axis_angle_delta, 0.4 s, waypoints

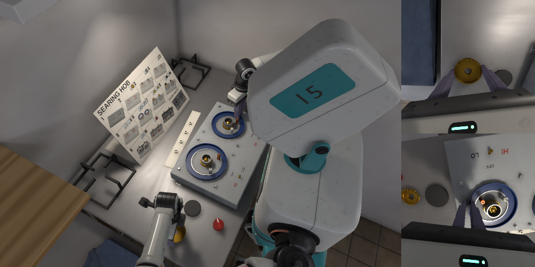R 299 -385 70, 0 0 -100, 40 91 0, 13. L 380 166 17, 0 0 -100, 13 -99 0, 78. Base. Camera 184 416 1032, 20 -55 -81, -94 -33 -1

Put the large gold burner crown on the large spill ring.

right position: 0.0 0.0 3.6; rotation: 0.10 0.96 0.27 0.1; gripper: 5.3
left position: 0.0 0.0 0.0; gripper: 6.8
